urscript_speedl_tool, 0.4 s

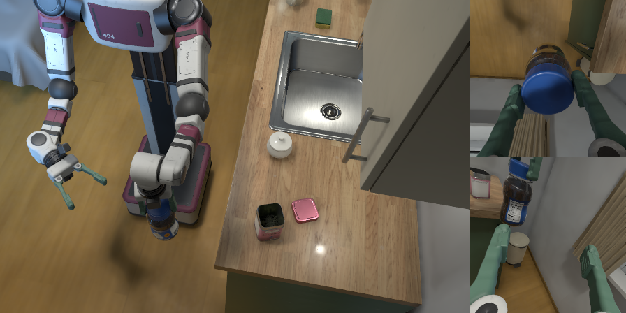R -385 1082 537, 73 15 -66, -66 -11 -75, 98. L -170 1032 472, 0 100 0, 99 0 13, 64. Camera 2162, 3 85 52, 100 -3 0

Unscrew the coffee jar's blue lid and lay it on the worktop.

speedl(in_tool([0.000, 0.001, -0.001, 0.00, 0.00, 0.00]), a=5) # right
rq_move(6) # right
speedl(in_tool([0.047, -0.217, -0.050, 0.11, -0.04, 0.37]), a=5) # left
rq_move(115) # left
